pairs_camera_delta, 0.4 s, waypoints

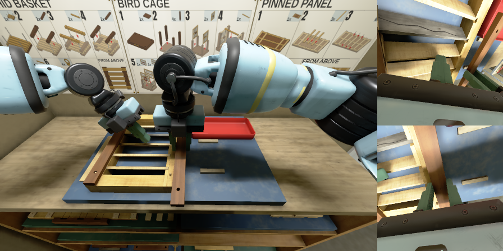R -21 57 383, 0 76 65, 100 0 0, 27. L -135 39 429, 50 67 54, 86 -38 -33, 0. Base. Head -1 40. Camera 386, 0 -77 -64

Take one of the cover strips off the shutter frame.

R: position x=+29 y=+63 z=-31 rotation rx=-0.5 ry=+0.1 rz=-0.1 grip=-27 | L: position x=+0 y=-8 z=-7 rotation rx=+0.1 ry=+0.0 rz=+0.1 | base forward=+0 left=+0 turn_left=+0.0
